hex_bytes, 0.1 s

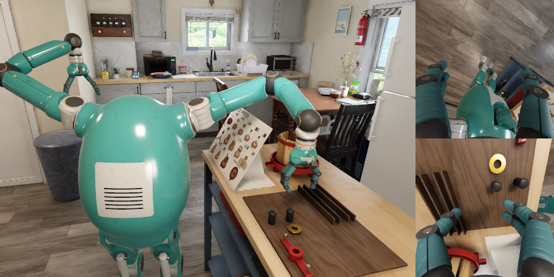R 313 480 795, 0 100 1, -99 0 -14, 74, tips 0 -52 146, 12 39 147, -12 39 147. L -591 267 1255, 1 100 0, 76 0 65, 126, tips 0 75 145, 12 -74 147, -12 -74 147. Base. Camera 605, 0 36 93, 100 -1 0

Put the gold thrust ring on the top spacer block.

8F285B8657F880888880E80082A8008007F18008007F1800800800800800800800000800800800800800800800800800800800800
